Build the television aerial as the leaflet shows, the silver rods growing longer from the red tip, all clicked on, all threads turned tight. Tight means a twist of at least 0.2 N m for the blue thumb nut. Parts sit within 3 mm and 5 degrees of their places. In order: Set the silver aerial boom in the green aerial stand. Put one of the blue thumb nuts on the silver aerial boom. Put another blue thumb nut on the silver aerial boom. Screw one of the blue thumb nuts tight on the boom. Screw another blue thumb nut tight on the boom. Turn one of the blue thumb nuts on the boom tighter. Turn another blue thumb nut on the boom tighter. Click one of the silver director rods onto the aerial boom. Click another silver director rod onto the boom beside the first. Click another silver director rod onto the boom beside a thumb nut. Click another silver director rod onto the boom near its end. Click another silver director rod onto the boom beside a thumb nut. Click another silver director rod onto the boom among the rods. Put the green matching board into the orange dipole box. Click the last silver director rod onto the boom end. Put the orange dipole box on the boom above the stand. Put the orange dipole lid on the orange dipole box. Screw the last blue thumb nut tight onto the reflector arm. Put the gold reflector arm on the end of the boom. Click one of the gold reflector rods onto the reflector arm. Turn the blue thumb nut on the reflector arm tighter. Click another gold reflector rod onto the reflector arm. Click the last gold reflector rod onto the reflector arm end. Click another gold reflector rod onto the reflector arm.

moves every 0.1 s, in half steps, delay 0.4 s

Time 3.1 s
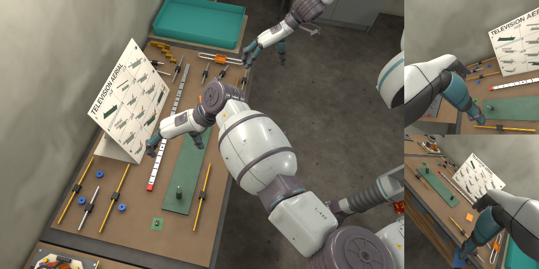C554 R568706490500600501401500488119t521486652i530630654m506630655e677578516 L488702385500600500599500513119t521513652i530370654m506370654e570648286

hold
B500499500
B502495500
B504491500
B506486500
B507482500
B509478500
B510474500
B512471500
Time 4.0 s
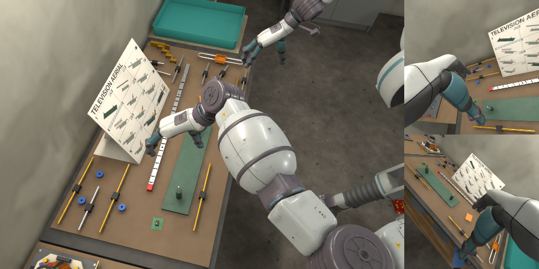C554 R567706492500600501401500488119t521486652i530630654m506630655e675578519 L487701387499600500599500513119t521513652i530370654m506370654e569648289

B513468500
B514466500
B514464501
B514463501
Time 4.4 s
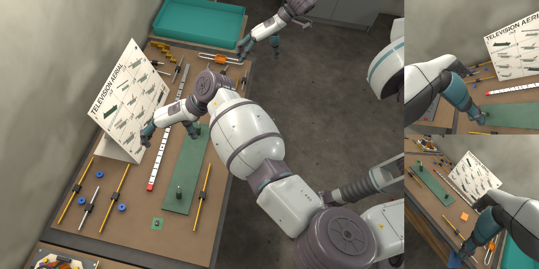C554 R562706502500600501401500488119t521486652i530630654m506630655e670578529 L482702397500600500599500513119t521513652i530370654m506370654e563648300

B515463500
B515463500
B515463500
B514464500
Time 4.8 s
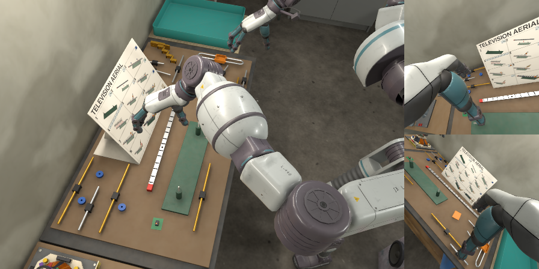C554 R553706516500600501401500488119t521486652i530630654m506630655e661578544 L474702411500600500599500513119t521513652i530370654m506370654e555648314

B514466500
B513468500
B512471500
B510474500
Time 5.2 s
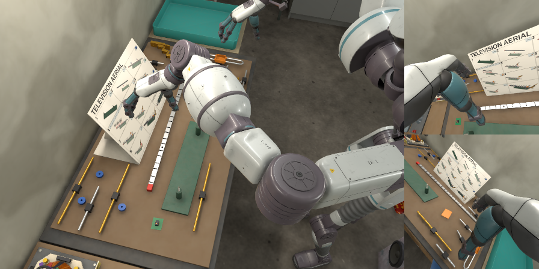C554 R545706531500600501401500488119t521486652i530630654m506630655e653578559 L465702427500600500599500513119t521513652i530370654m506370654e546648329

B509477500
B508481500
B506486500
B504490500
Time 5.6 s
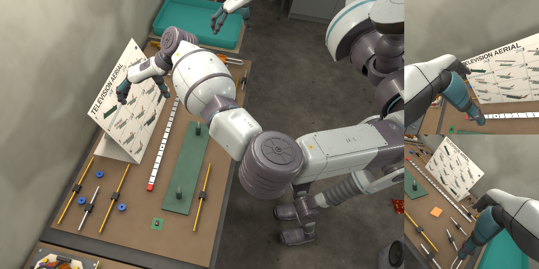C554 R538706544500600501401500488119t521486652i530630654m506630655e646578571 L458702440500600500599500513119t521513652i530370654m506370654e540648342

B502495501
hold
hold
hold
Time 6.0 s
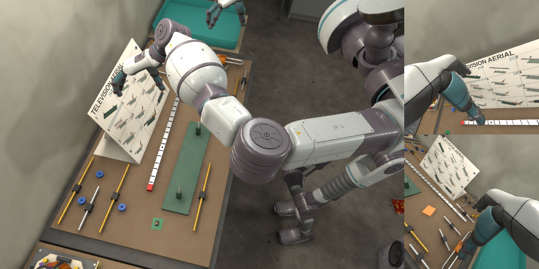C554 R534706552500600501401500488119t521486652i530630654m506630655e642578577 L454702447500600500599500513119t521513652i530370654m506370654e536648348

hold
hold
hold
Li499500500m500506500
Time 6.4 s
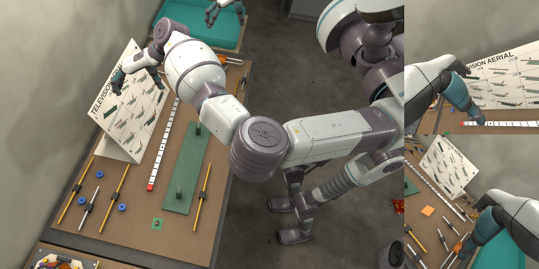C554 R533706551500600501401500487119t521486652i530630654m506630655e642578577 L454702447500600500599500513119t521513652i530370654m506370654e536648348

Li496500500m500535495
Li494500499m501565470
Li493500499m502562449
Lm503535448
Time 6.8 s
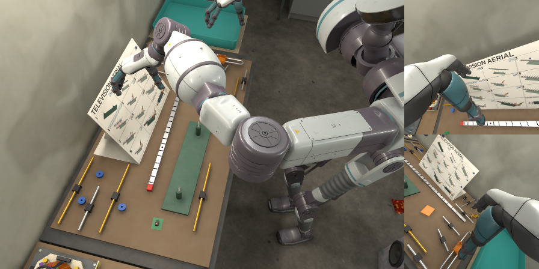C554 R533706552500600501401500487119t521486652i530630654m506630655e642578578 L454702447500600500599500513119t521513652i530370654m506370654e536648348

Lm502511469
hold
Lm500501496
hold
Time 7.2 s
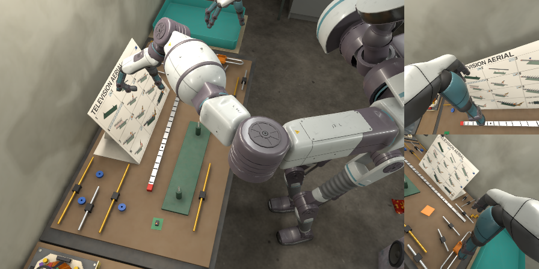C554 R533706552500600501401500487119t521486652i530630654m506630655e642578578 L454702447500600500599500513088t521514652i523371653m507440614e536648348

hold
hold
hold
hold
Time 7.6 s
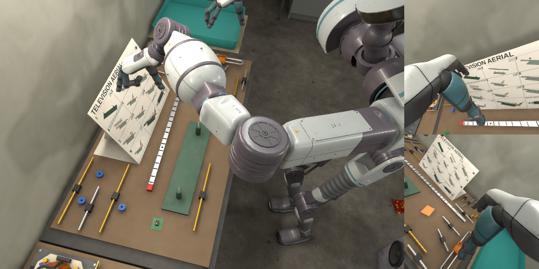C554 R533706552500600501401500487119t521486652i530630654m506630655e642578578 L454702447500600500599500513085t521514652i522371653m508446593e536648348

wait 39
Ri498500500m500485500
Ri495500500m500452488
Ri493500499m502432459
Ri494500499m503446442
Rm503475455
Rm501494479
Rm500499494
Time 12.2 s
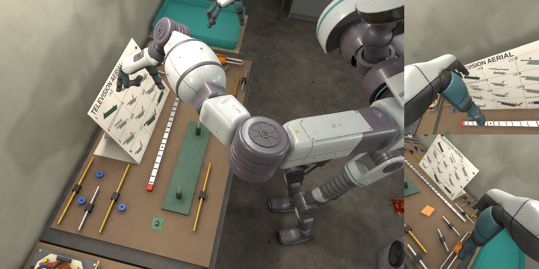C554 R533706552500600501401500487098t521486652i525629653m506579639e642578578 L454702447500600500599500513085t521514652i522371653m508446593e536648348

hold
hold
hold
hold
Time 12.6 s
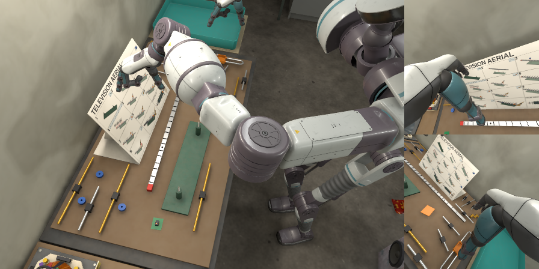C554 R533706552500600501401500487085t521486652i522629653m508555594e642578578 L454702447500600500599500513085t521514652i522370653m508446593e536648348

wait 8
R486508492t500501500i500492502e501534532 L507514489t500499500i500508502
R469518483t500505501i500488502e494572564 L513530478t500495501i500512502
R452534475500504500500t500508501i500487501e471600580 L513556471500506500500t500492501i500513501
R439548469500508500500t500509501i500489500 L510576466500512500500t500491501i500511500
R434564463500512500500t500510500i500490500 L510592459500514500500t500490500i500510500e516548453
R434572463501514502500t500510500i500490500 L511596456502514499500t500490500i500510500e522546450
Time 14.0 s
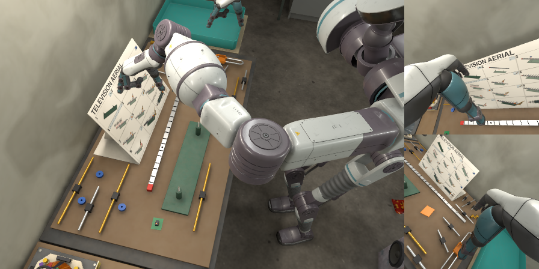C554 R530708550500600501401500487080t522488652i522622654m508555593e641585584 L455705444500600500599500513080t522512652i522378654m508446593e537649345

R440572461501512502500t500511500i500489500 L519588454502516499500t500489500i500511500e526546445
R447570462501512502500t500511500i500489500 L528580453502516499500t500489500i500511500e529542443
R457564463501512502500t500511500i500495500 L530570457500514500500t500489500i500505500e529536448
R463554466501510502500t500511500i500496500 L525558464500512500500t500489500i500504500e525530460
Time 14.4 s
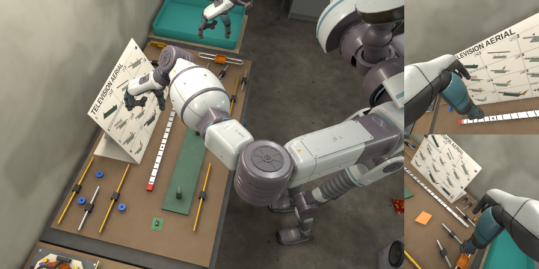C554 R517721542501600500400501495060t522501653i522607654m508555593e627612601 L458723436499600500600501503060t522499653i522392654m508446593e540659335

R467552468501508502500t500502500i500496500 L526558469502510499500t500498500i500504500e523528465
R467552468501508502500i499500500 L520558474502508499500i499500500
R468552470500508500500t500501500i499500500e470668488 L516560484500510500500t500499500i500501500
R467552471502508499500t500505500e463642478 L512560488500510500500t500495500
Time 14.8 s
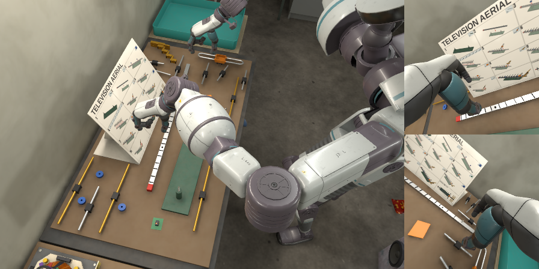C554 R507734535500600500400500504042t522514653i522598654m508555593e614645609 L463739427499600500600501492041t522486653i522402654m508446593e546667325

R459554473503508501500 L509560492500508500500
R448562480501510502500t500514498i502485498m500500498 L507560491500506500500t501486498i502515498m500500498
R450570490501510502500t499501500i500499500m500500499 L506558494502504499500t500499500i499500500m500500501e504526500
R457562498501510502500 L502542499t499502500i499496500m500500501
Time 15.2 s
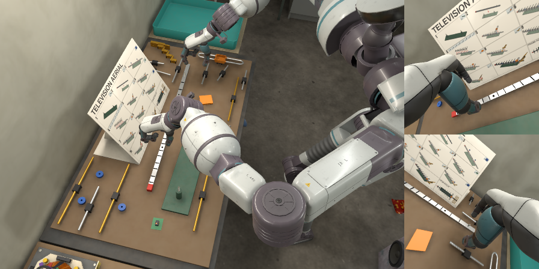C554 R500746529501600500401501510039t522516653i521597654m508555593e607679607 L467752423500600500599500485039t522484653i521404654m508446593e550674320

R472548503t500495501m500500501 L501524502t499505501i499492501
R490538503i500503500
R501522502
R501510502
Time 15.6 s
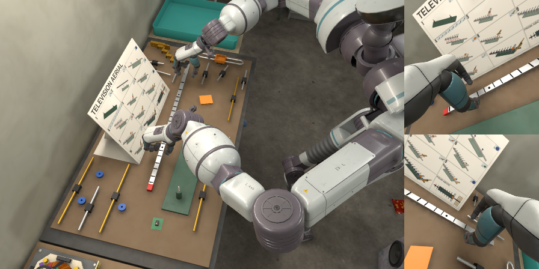C554 R489759526501600500402500518032t521522653i522593654m508555592e600701600 L468763422500600501598500482032t522478653i522407654m508446593e551679319

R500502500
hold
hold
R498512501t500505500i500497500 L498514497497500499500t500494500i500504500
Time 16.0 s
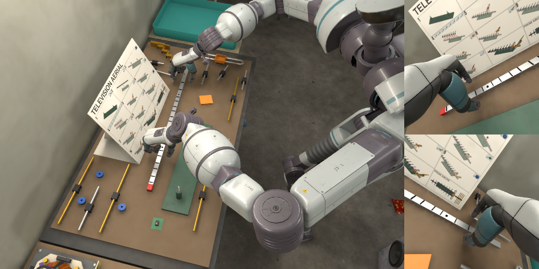C554 R488765526500600501402500518035t522520653i522596654m508554593e600705599 L468764422500600501598501482035t521480653i521404655m508446593e551680320

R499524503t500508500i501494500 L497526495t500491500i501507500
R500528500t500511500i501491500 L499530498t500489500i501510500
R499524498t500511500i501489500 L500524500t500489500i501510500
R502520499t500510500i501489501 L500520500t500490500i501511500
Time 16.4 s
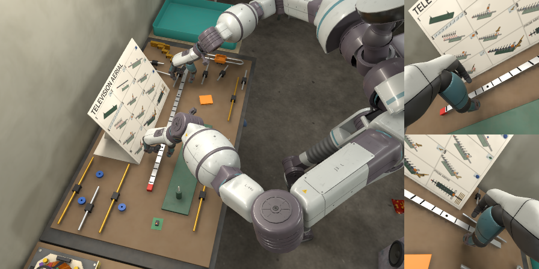C554 R487766526500600501402500518034t522521653i522596654m508554593e600705598 L468765422500600500598500482034t521479653i521404655m508446593e551680320

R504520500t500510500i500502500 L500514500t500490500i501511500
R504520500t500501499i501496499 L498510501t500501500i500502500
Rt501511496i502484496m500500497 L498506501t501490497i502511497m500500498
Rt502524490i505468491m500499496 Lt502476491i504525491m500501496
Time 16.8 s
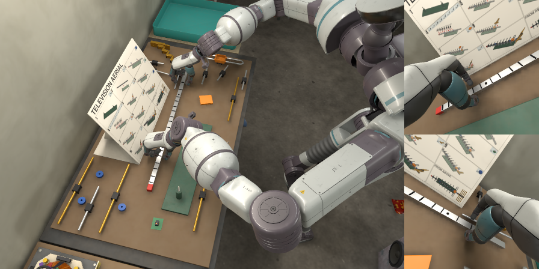C554 R487770526499600501402499518017t522534653i522587655m509554593e600707598 L468771421500600500598500482014t522465653i523417655m508446593e551684321

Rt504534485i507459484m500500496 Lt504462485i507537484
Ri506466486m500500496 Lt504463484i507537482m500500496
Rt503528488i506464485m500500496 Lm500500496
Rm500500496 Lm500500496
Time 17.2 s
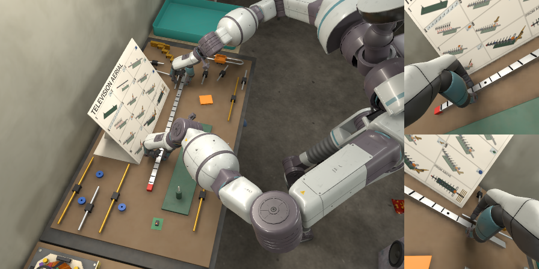C554 R487770526498600501402498518002t522545650i523580653m509554590e601708598 L468772421500600500598500482002t522458652i524425654m509446591e551685321

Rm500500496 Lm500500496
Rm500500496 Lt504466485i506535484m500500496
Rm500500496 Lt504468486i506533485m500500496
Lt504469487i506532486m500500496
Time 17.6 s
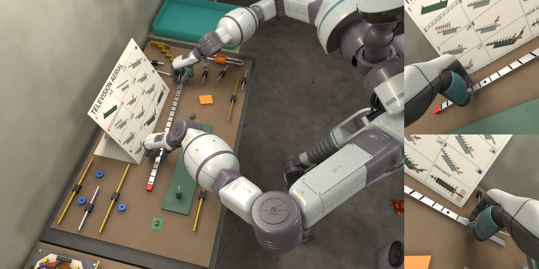C554 R487770526498600501402498518000t523551648i524579654m509554585e601708598 L468772421499600500598501483001t522457652i524425654m509446586e551685321

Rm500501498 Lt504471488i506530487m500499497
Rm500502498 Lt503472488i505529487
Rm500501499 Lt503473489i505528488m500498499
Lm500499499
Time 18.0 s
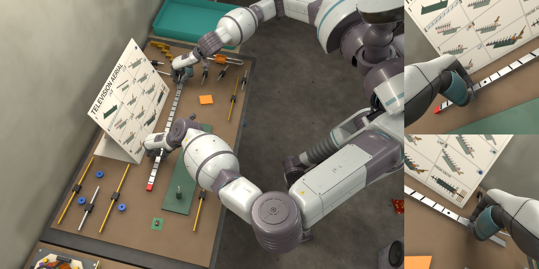C554 R487770526499600500402498518000t522551649i523579654m509554580e600707598 L468772421499600500598501482001t522457652i524426654m509446581e551685321

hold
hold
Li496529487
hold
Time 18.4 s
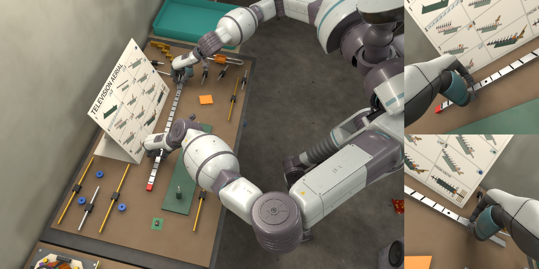C554 R487770526499600500402499518000t522551649i523579654m509556579e600707598 L467772420499600500599501483002t525457652i533426654m509444579e551685321

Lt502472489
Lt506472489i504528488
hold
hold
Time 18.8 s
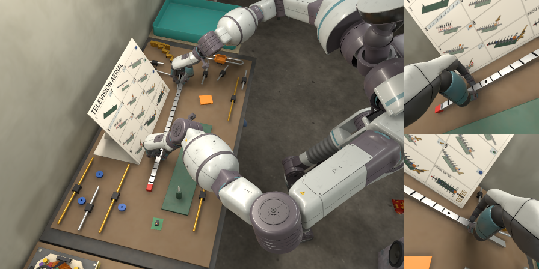C554 R487770526499600500402499518000t522551649i523579654m509556579e601707598 L468772422499600500598500483002t521457652i525426654m509444578e551685321

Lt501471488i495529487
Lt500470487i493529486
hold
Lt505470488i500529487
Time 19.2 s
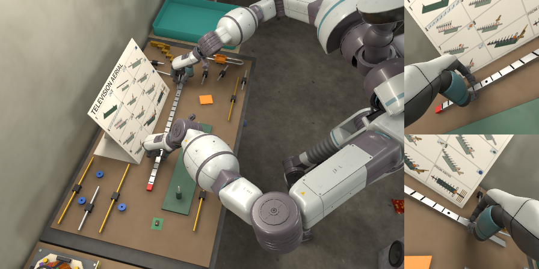C554 R487770526499600501402499518000t522551649i523579654m509556579e601707598 L467772420499600500599500483002t527458653i536427654m509444578e551685321

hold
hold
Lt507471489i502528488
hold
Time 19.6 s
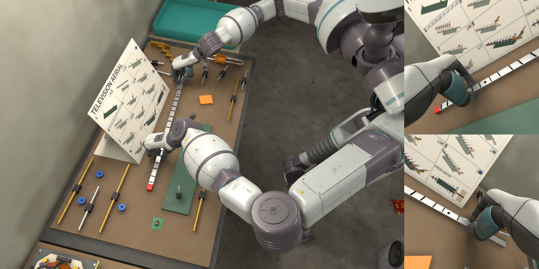C554 R487770526499600500402499518000t522551649i523579654m509556579e601707598 L468772421499600500598500483002t522458652i528426654m509444578e551685321

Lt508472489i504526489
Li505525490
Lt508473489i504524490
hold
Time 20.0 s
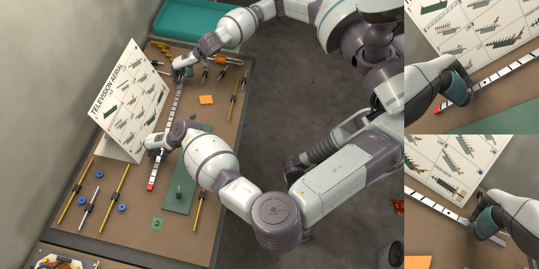C554 R487770526499600500402499518000t522551649i523579654m509556579e601707598 L468772422500600500598500482002t521458652i524426654m509444578e551685321

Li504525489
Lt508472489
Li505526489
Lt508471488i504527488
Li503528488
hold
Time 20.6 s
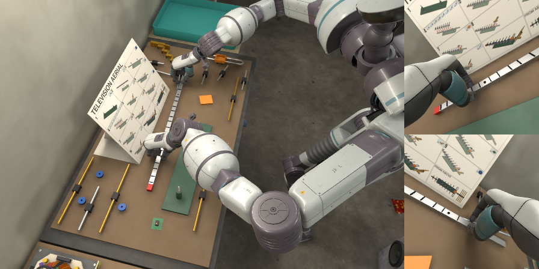C554 R487770526499600500402499518000t522551649i523579654m509556579e601707598 L468772421500600500598500482002t522458652i525426654m509444578e551685321

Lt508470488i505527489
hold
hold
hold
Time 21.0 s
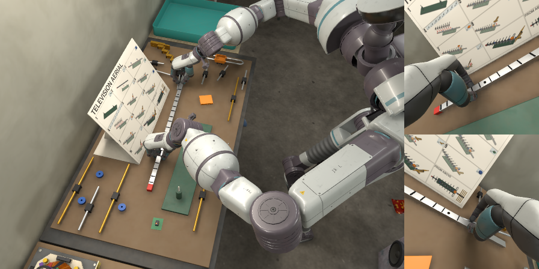C554 R487770526499600500402499518000t522551649i523579654m509556579e601707598 L468772421500600500598500482002t522458652i524426654m509444578e551685321

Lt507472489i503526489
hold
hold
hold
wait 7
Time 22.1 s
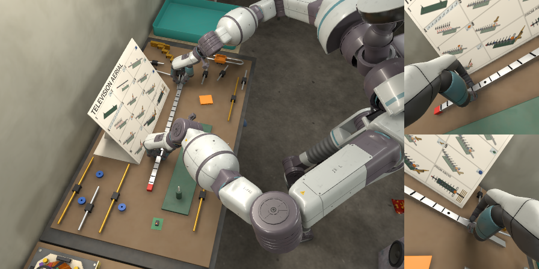C554 R487770526499600500402499518000t522551649i523579654m509556579e601707598 L468772421500600500598500482002t522458652i524426654m509444578e551685321

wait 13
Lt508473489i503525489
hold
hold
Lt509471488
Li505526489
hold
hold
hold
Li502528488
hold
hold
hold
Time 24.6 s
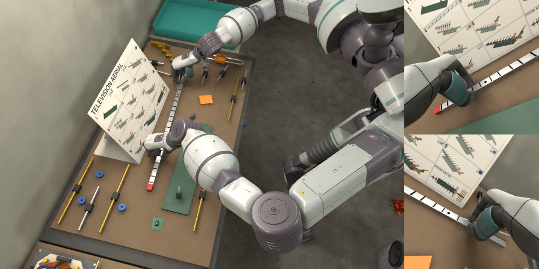C554 R487770526499600500402499518000t522551649i523579654m509556579e601707598 L468772421500600500598500482002t524458652i528426654m509444578e551685321

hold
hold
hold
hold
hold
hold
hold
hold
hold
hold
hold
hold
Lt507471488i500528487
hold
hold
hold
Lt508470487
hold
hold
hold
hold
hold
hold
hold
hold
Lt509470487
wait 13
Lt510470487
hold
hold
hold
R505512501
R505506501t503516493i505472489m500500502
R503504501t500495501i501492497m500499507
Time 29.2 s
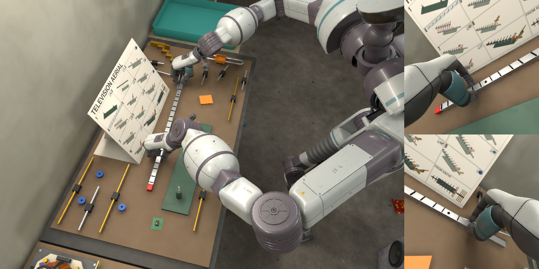C554 R487770526499600500402499518000t522551649i523579654m509556579e601707598 L468772421500600500598500482002t525458652i528426654m509444578e551684321

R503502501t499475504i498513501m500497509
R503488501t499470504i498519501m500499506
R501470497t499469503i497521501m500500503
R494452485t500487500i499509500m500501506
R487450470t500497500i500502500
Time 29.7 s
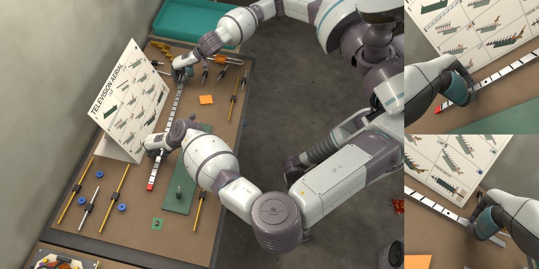C554 R487769526499600500402499518000t522548649i524577653m509555583e601707598 L468772421500600500598500482002t525458652i528426654m509444578e551684321

R482464446t500502500i500499500e457532470
R482482427
R490498420
R497506425
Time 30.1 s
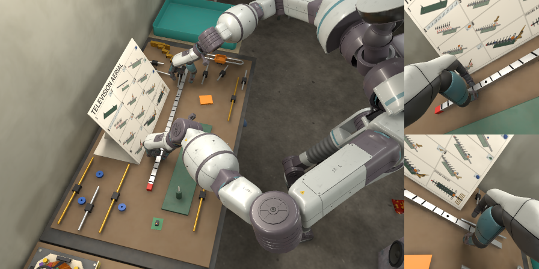C554 R487762524499600501402499518038t521517653i521597654m509554591e598707597 L468772421500600500598500482002t525458652i528426654m509444578e551684321

R498516441
R490522459
R490528480
R496526493
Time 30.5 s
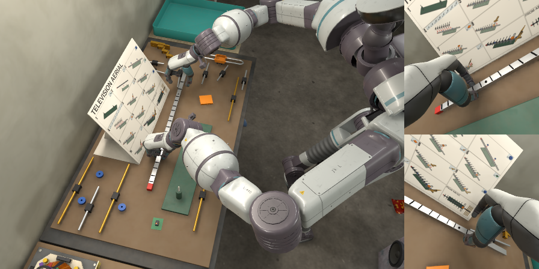C554 R484759509500600500402500518036t521519653i521597654m509554593e588718587 L468772421500600500598500482002t525458652i528426654m509444578e551684321

R500516500
hold
hold
R500502500
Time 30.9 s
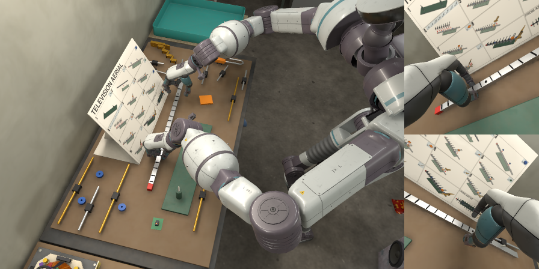C554 R483763502500600501402500518036t521519653i521597654m509554593e585724582 L468772421500600500598500482002t525458652i528426654m509444578e551684321

hold
hold
hold
R500502500
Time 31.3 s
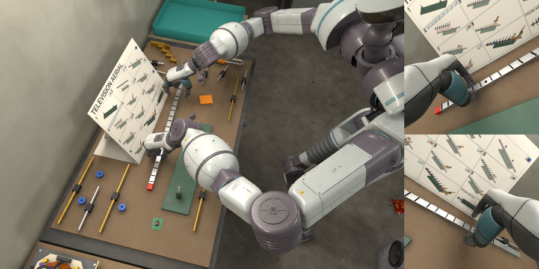C554 R483764502500600501402500518036t521519653i521597654m509554593e586724582 L468772421500600500598500482002t525458652i528426654m509444578e551684321

hold
hold
hold
R496516505t500501500i500499500
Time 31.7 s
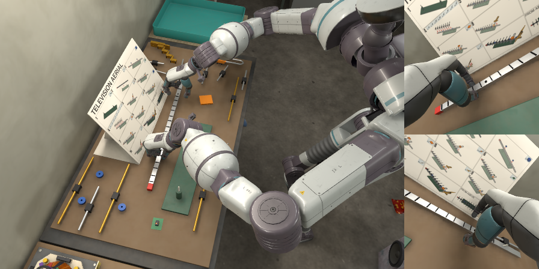C554 R483765502500600501402500518036t521519653i521597654m509554593e586724582 L468772421500600500598500482002t525458652i528426654m509444578e551684321

R493528509t500505500i500495500
R494532506t500508500i501492500
R497526502t500510500i501490500
R500520500500498500500t500510500i501489500
